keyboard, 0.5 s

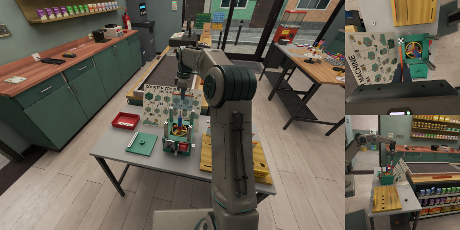R 57 430 636, 0 100 0, -22 0 -98, 3. Base. Head -1 41. Camera 734, 0 66 75, 100 0 0

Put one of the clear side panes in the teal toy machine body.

> f52 s1 x3
